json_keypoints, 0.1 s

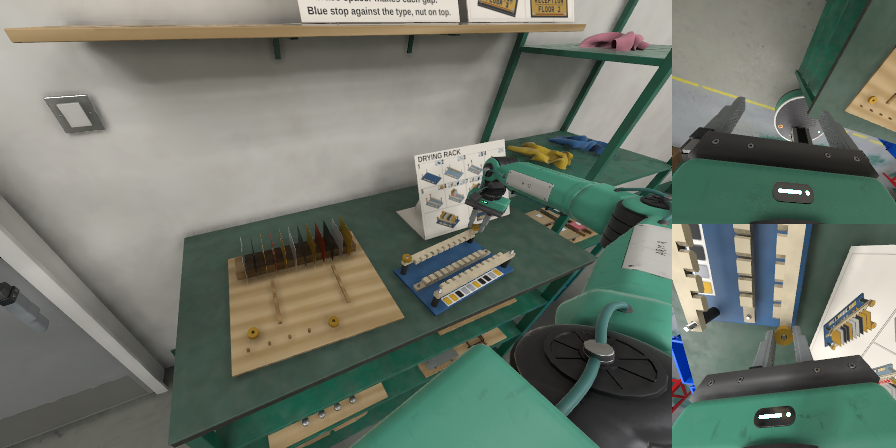R 456 -807 85, 0 1 -100, 97 23 0, 25. L 553 287 264, 0 0 -100, 0 -100 0, 110. Base. Head -32 38. Camera 127 -47 631, 67 -41 -62, -53 -85 0
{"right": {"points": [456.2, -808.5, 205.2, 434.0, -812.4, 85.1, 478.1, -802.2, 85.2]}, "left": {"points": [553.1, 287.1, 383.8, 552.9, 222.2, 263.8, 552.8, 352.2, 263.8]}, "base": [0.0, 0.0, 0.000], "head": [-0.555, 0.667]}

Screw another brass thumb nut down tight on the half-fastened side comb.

{"right": {"points": [455.8, -808.9, 205.6, 439.3, -803.2, 85.6, 472.9, -812.2, 85.6]}, "left": {"points": [553.0, 287.2, 383.7, 553.0, 222.1, 263.8, 552.9, 352.1, 263.7]}}
